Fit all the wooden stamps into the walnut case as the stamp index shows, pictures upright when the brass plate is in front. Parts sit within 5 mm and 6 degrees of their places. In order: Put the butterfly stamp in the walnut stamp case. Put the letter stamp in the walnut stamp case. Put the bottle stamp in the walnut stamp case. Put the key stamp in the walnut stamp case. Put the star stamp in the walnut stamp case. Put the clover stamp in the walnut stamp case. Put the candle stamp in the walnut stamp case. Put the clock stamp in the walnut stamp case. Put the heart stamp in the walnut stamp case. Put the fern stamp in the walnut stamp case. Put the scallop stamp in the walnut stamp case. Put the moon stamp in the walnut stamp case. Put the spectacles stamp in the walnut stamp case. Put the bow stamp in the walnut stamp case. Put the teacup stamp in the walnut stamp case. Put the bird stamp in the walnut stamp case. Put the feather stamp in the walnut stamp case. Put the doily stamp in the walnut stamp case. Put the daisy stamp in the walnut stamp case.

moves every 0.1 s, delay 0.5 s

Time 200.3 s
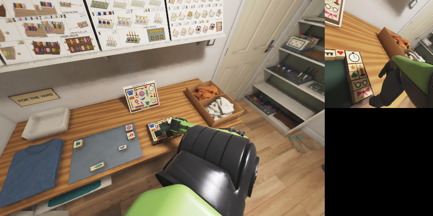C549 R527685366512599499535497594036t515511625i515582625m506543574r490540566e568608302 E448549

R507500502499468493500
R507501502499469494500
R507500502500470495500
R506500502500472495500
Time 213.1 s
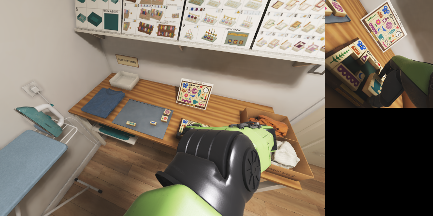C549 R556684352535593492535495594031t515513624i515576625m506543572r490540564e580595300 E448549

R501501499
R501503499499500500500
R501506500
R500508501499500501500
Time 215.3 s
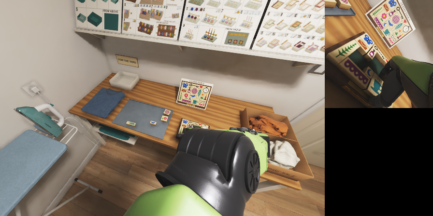C549 R556693352531594488535500594035t515511624i515579625m506543572r490540564e578601297 E448549

R499486499502500499500
R495481501504504499500
R487482503506511501500
R478488506508518503500m500500501
R472494508509525505500
R467498510509529507500
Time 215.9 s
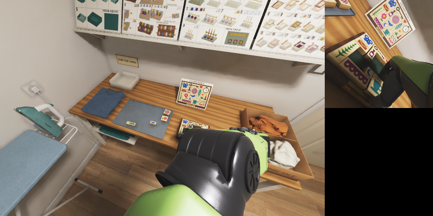C549 R556691352532594489535499594036t515512624i515581625m506543573r490540566e579599298 E448549

R466499510509530507500
R465499510508530507500
R464500511507530506500
R463500511507530506500
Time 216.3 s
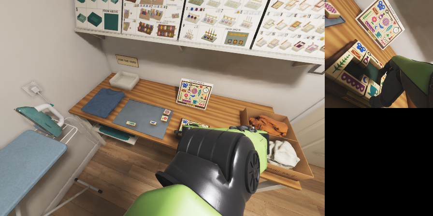C549 R547685355526596493558490581036t515512624i515581625m506543574r490540566e573605299 E448549

R461499511507531505500
R459499512505531505500
R456500513504531504500
R457500513503529503500
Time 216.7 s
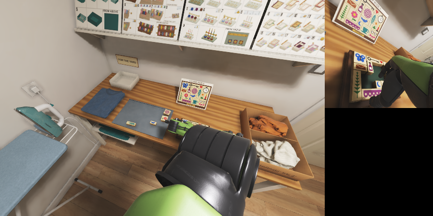C549 R531685360513599497588490546036t515512624i515581625m506543574r490540566e555618302 E448549

R459500512502526501500
R465499510501521501500
R472499508500515501500
R482500505499510500500
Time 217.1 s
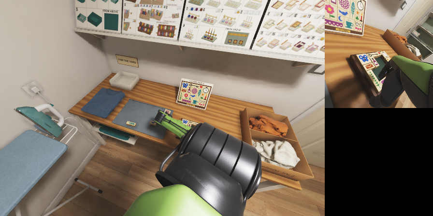C549 R513685365505600501600495500036t515512624i515581625m506543574r490540566e531623309 E448549

R492500502
hold
hold
B501500500
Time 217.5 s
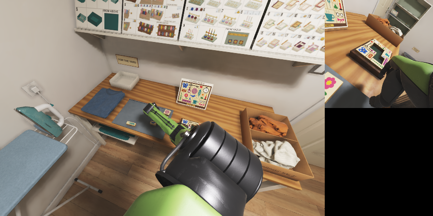C549 R498685370504600501595496468036t515512624i515581625m506543574r490540566e510619318 E448549

B509500501
R499500500 B524500501
B539500501
B547500501
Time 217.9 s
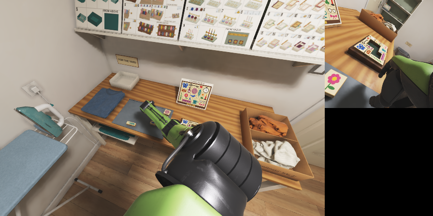C549 R496685370504600500593496464036t515512624i515581625m506543574r490540566e506617320 E448549

B546500502
B536500501
B521500501
hold
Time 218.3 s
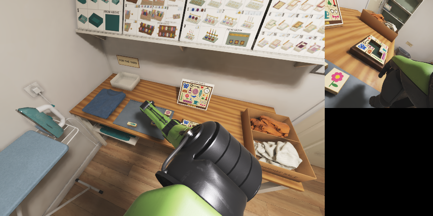C548 R495684371504600500593497464036t515512624i515581625m506543574r490540566e505617321 E448549

hold
hold
hold
hold
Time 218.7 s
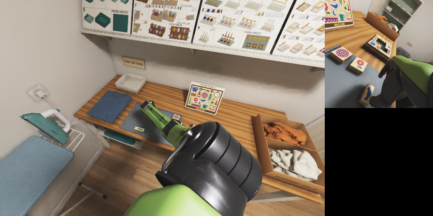C549 R497685369505600500593495464036t515512624i515581625m506543574r490540566e508617318 E448549

hold
hold
hold
R501507500500500501500t500499500i500502500
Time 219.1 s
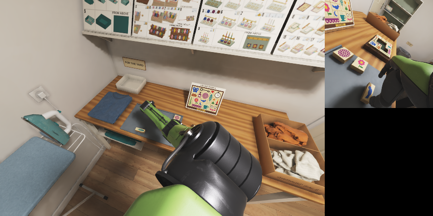C549 R496685370504600500593496464036t515512624i515581625m506543574r490540566e506617320 E448549

R501516500
R501519499500500502500
R501519499500499502500
R500516499500499502500
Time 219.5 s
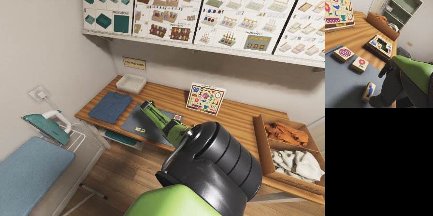C549 R496685370504600500593496464036t515512624i515581625m506543574r490540566e506617320 E448549

R500512500500500502500
R499507500
R500503500
hold
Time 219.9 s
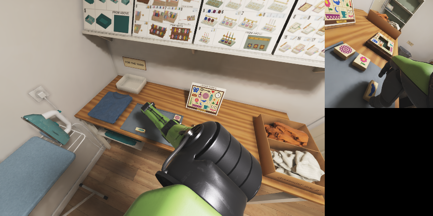C549 R497691370502600500593498464037t515511624i515583625m506543574r490540566e505617320 E448549

hold
R500499500t500505500i500495500
Ri500494500
Rt500505500
